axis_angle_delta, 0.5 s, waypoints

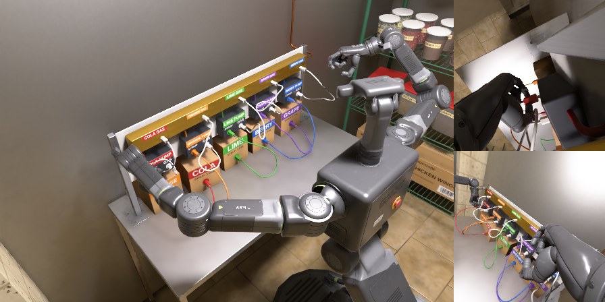R 340 -310 457, 21 42 -88, 79 47 41, 18, tips 17 24 106, 17 70 107, 7 43 74, -10 40 66, -21 39 59. L 572 404 209, 23 -81 -54, 9 -53 84, 3, tips 15 -34 105, 18 -59 108, 7 -45 63, -10 -43 56, -22 -41 51. Base. Camera -328 769 1103, 61 -47 -64, -65 -76 -6

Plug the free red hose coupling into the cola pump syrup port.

right position: 0.1 0.0 0.0; gripper: 1.8; thumb: 0.0 0.0 0.0; index: 0.0 0.0 0.0; middle: 0.0 0.0 0.0; ring: 0.0 0.0 0.0; little: 0.0 0.0 -0.1
left position: 1.4 -0.3 0.5; rotation: 0.02 -0.99 -0.14 0.8; gripper: 0.0; thumb: 0.7 -2.6 -1.7; index: 0.7 2.7 -2.1; middle: 0.0 0.1 0.0; ring: 0.0 0.0 0.0; little: 0.0 0.0 0.0
base: 0.0 0.0 0.0
